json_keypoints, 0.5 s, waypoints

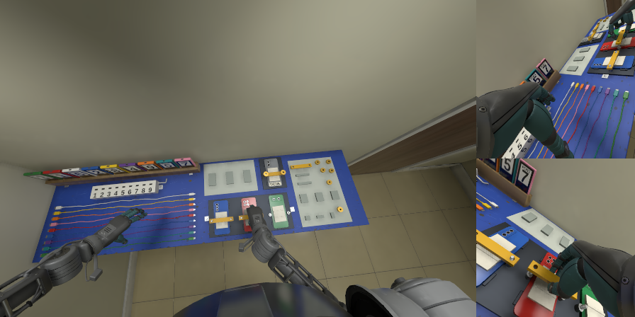R 223 -72 54, 0 2 -100, 100 -3 0, 16, tips 15 32 124, 24 62 125, 7 62 125, -10 42 56. L 252 414 155, 0 0 -100, -82 57 0, 96, tips 15 12 123, 21 -106 124, 4 -106 125, -13 -107 122. Base. Head -9 69. Camera 215 -8 864, 36 -5 -93, -15 -99 0
{"right": {"points": [223.1, -73.9, 174.3, 204.9, -71.5, 54.3, 240.5, -72.6, 54.2], "thumb": [14.8, 31.6, 124.3], "index": [23.8, 62.1, 125.5], "middle": [6.8, 62.3, 125.0], "ring": [-9.8, 42.4, 55.6]}, "left": {"points": [252.6, 414.7, 275.4, 204.4, 447.2, 155.5, 299.9, 381.3, 155.4], "thumb": [15.0, 12.0, 123.1], "index": [21.1, -105.7, 124.2], "middle": [4.0, -106.2, 125.3], "ring": [-12.5, -106.9, 121.5]}, "base": [0.0, 0.0, 0.000], "head": [-0.151, 1.199]}

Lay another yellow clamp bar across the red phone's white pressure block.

{"right": {"points": [223.9, -77.1, 165.6, 210.8, -72.9, 45.9, 231.5, -73.7, 45.4], "thumb": [16.5, 43.1, 121.1], "index": [22.8, 56.4, 123.7], "middle": [6.4, 57.7, 123.1], "ring": [-9.8, 42.0, 56.3]}, "left": {"points": [252.6, 414.6, 275.4, 204.4, 447.1, 155.5, 299.9, 381.3, 155.4]}, "base": [-0.1, 0.0, 0.000], "head": [-0.153, 1.199]}
